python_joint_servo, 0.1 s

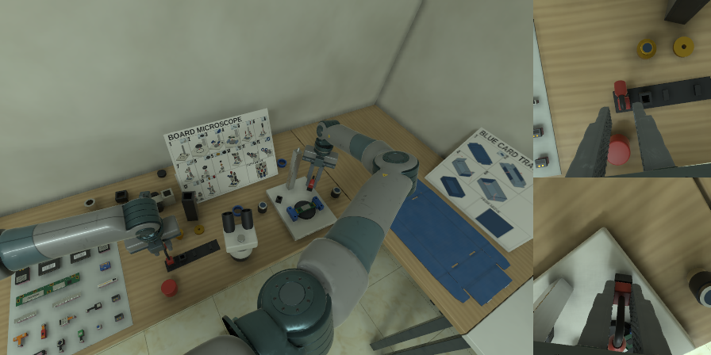R joints 68 84 -90 67 -76 76 -142, 405 -759 61, -9 15 -98, -86 -51 0, 19. L joints 85 -2 -97 104 73 -85 93, 482 -148 134, 17 -4 -98, -23 -97 0, 28. Torso joints 752. Base. Camera 57 -121 909, 44 -46 -77, -65 -75 8
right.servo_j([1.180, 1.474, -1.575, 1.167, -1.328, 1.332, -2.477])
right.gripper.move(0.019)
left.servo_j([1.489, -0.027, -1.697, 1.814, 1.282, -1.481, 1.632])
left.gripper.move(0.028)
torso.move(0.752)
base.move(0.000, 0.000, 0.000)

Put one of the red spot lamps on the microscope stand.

right.gripper.move(0.000)
left.servo_j([1.482, -0.029, -1.702, 1.809, 1.275, -1.479, 1.635])
